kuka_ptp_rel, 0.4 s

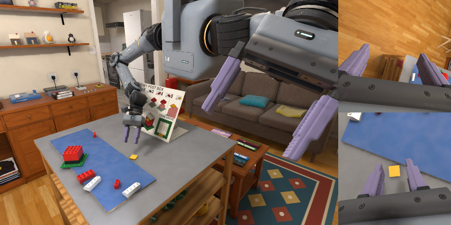R joints 47 61 -111 134 5 -47 -123, 279 -112 94, 41 42 -81, 71 -71 0, 44. L joints 77 125 -57 130 -65 15 -44, 325 531 452, 59 -3 -80, 38 -87 32, 94. Torso joints 749. Base. Camera 508 658 551, -46 -80 -38, -86 51 -2

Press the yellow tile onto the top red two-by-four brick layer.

R: PTP_REL {A1 -3.82, A2 -3.15, A3 -1.63, A4 -4.05, A5 7.58, A6 0.18, A7 -4.49}
L: PTP_REL {A1 0.02, A2 0.00, A3 -0.14, A4 0.02, A5 0.09, A6 -0.09, A7 -0.02}
